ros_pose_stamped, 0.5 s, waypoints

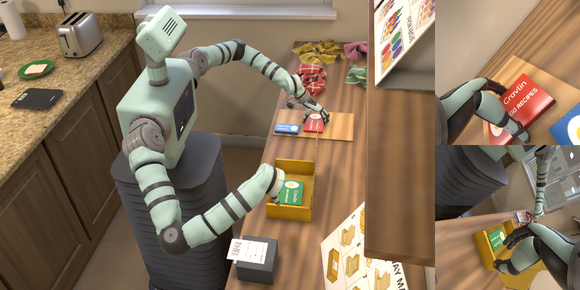R 427 -206 191, 25 9 -97, -32 95 0, 32, tips 13 17 104, 18 62 105, 4 61 105. L 492 410 21, 1 0 -100, -100 0 -1, 80, tips 12 7 104, 18 -83 106, 3 -87 105. Base. Camera 590 -1094 1162, -27 72 -64, 96 26 -11
right_pose: {position: {x: 0.4270, y: -0.2062, z: 0.1914}, orientation: {x: -0.161, y: 0.978, z: 0.023, w: 0.129}}
right_gripper: {position: 0.0321}
right_thumb: {thumb_x: 0.0131, thumb_y: 0.0169, thumb_z: 0.1041}
right_index: {index_x: 0.0175, index_y: 0.0616, index_z: 0.1052}
right_middle: {middle_x: 0.0038, middle_y: 0.0615, middle_z: 0.1053}
left_pose: {position: {x: 0.4919, y: 0.4103, z: 0.0209}, orientation: {x: -0.706, y: 0.709, z: -0.003, w: 0.005}}
left_gripper: {position: 0.0801}
left_thumb: {thumb_x: 0.0125, thumb_y: 0.0075, thumb_z: 0.1041}
left_index: {index_x: 0.0180, index_y: -0.0829, index_z: 0.1057}
left_middle: {middle_x: 0.0030, middle_y: -0.0875, middle_z: 0.1049}
base: {forward: 0.0000, left: 0.0000, turn_left: 0.000}

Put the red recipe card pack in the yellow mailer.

right_pose: {position: {x: 0.4274, y: -0.2051, z: 0.1915}, orientation: {x: -0.161, y: 0.978, z: 0.023, w: 0.129}}
right_gripper: {position: 0.0318}
right_thumb: {thumb_x: 0.0135, thumb_y: 0.0170, thumb_z: 0.1041}
right_index: {index_x: 0.0175, index_y: 0.0613, index_z: 0.1052}
right_middle: {middle_x: 0.0038, middle_y: 0.0617, middle_z: 0.1054}
left_pose: {position: {x: 0.4880, y: 0.4036, z: 0.0883}, orientation: {x: -0.706, y: 0.709, z: 0.001, w: 0.000}}
left_gripper: {position: 0.0615}
left_thumb: {thumb_x: 0.0134, thumb_y: -0.0098, thumb_z: 0.1065}
left_index: {index_x: 0.0171, index_y: -0.0680, index_z: 0.1064}
left_middle: {middle_x: 0.0030, middle_y: -0.0775, middle_z: 0.1059}
